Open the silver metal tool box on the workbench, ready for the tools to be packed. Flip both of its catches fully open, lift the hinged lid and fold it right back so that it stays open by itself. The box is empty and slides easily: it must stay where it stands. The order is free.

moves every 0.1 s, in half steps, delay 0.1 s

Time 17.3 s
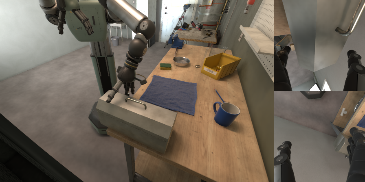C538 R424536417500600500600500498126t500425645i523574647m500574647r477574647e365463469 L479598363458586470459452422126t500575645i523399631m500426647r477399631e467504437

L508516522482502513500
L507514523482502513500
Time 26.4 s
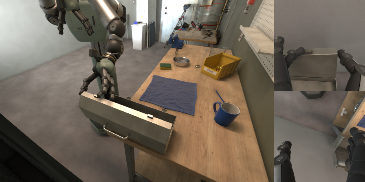C538 R424537417500600500600500498126t500425645i523574647m500574647r477574647e365463469 L458571338468539414413524543076t500551644i523418644m500458646r477418644e442492446

L511472522t500510500i500488492m500486500r500487492
L519462528t500511500i500487491m500486500r500487491
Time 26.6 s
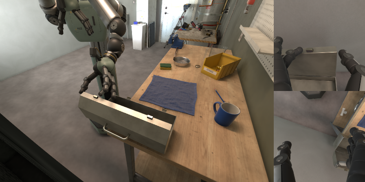C538 R424537417500600500600500498126t500425645i523574647m500574647r477574647e365463469 L459569340468539414413524543090t500557645i523411639m500449646r477410639e441491447

L532458525t500511500i500488491m500488500r500490492
L544458517i500491493r500493494e533480501
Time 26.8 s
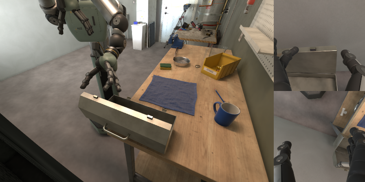C538 R424536417500600500600500498126t500425645i523574647m500574647r477574647e365463469 L463564343468539414413524543104t500563645i523404634m500441647r477405636e442488448

L549462507t500504500i500494495r500492493
L547468502t500500501
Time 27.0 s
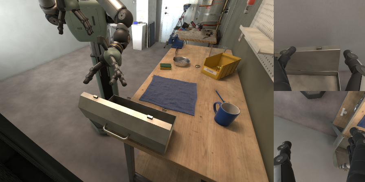C538 R424536417500600500600500498126t500425645i523574647m500574647r477574647e365463469 L468560344468539414413524543111t500567645i523399630m500438647r477402633e446486448

L534478499t500498500r500496496
L518486500r500496496
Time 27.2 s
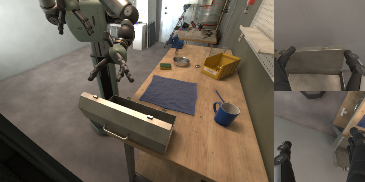C538 R424537417500600500600500498126t500425645i523574647m500574647r477574647e365463469 L473558344468539414413524543111t500566645i523398629m500438647r477400632e449485448

L506492500
hold
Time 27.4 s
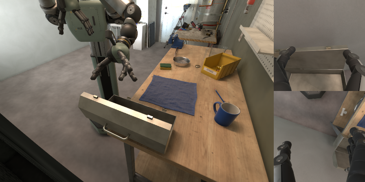C538 R424537417500600500600500498126t500425645i523574647m500574647r477574647e365463469 L474557343468539414413524543109t500565645i523398629m500438647r477401632e450485447

hold
hold
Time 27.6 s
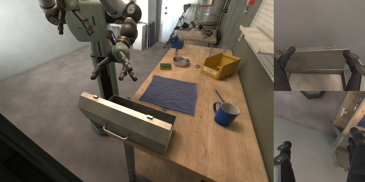C538 R424537417500600500600500498126t500425645i523574647m500574647r477574647e365463469 L474557343468539414413524543109t500565645i523398629m500438647r477401632e450485447

hold
hold
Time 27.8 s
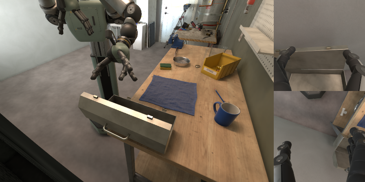C538 R424537417500600500600500498126t500425645i523574647m500574647r477574647e365463469 L474557343468539414413524543109t500565645i523398629m500438647r477401632e450485447

hold
hold
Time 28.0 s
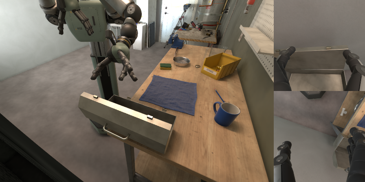C538 R424537417500600500600500498126t500425645i523574647m500574647r477574647e365463469 L474557343468539414413524543109t500565645i523398629m500438647r477401632e450485447

hold
hold
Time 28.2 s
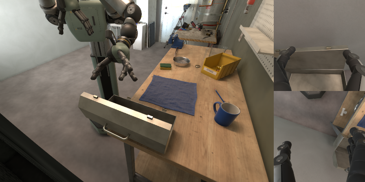C538 R424537417500600500600500498126t500425645i523574647m500574647r477574647e365463469 L474557343468539414413524543109t500565645i523398629m500438647r477401632e450485447

done
